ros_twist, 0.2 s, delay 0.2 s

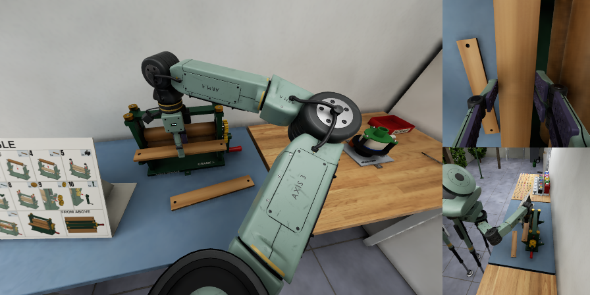R 646 50 153, 0 0 -100, 100 1 0, 49. Base. Camera 238 -15 514, 72 -13 -68, -18 -98 0

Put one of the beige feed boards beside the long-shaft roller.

twist: {linear: {x: 0.000, y: -0.001, z: -0.016}, angular: {x: 0.00, y: 0.00, z: 0.00}}
gripper: {position: 0.040}
cmd_vel: {linear: {x: 0.000, y: 0.000}, angular: {z: 0.00}}
